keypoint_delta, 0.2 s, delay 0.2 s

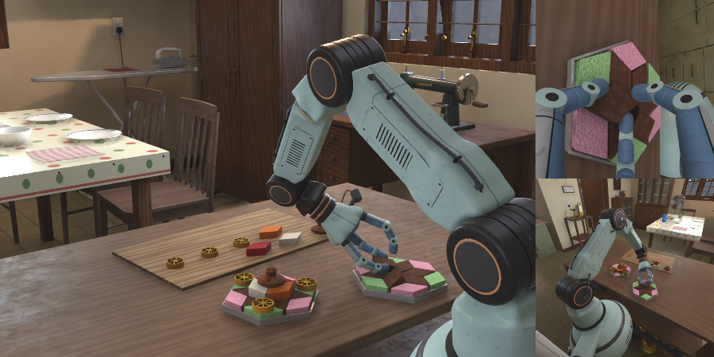R 238 504 1288, 80 59 -12, 16 -40 -90, 35, tips 0 -28 147, 15 8 143, -26 17 147. Base. Camera 551, 0 25 97, 100 1 0

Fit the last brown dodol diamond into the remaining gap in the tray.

R501492500495513526505489473t500484499i519511502m487506499 B500500500
